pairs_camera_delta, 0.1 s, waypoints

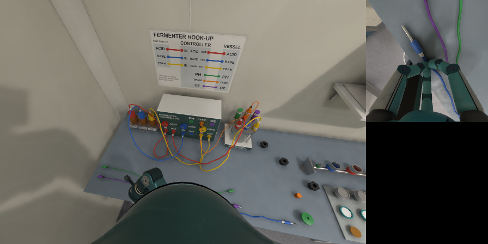R -196 384 714, -4 62 78, 92 -28 27, 0, tips 0 -5 152, 10 6 153, -6 3 152. Base. Camera 815, 0 -61 -79

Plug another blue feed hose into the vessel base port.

position x=+0 y=-2 z=-7 rotation rx=-0.6 ry=+0.0 rz=-0.1 grip=+22 thumb thumb_x=+0 thumb_y=+20 thumb_z=-13 index index_x=-28 index_y=-16 index_z=-20 middle middle_x=+25 middle_y=-14 middle_z=-20 | base forward=+0 left=+0 turn_left=+0.0
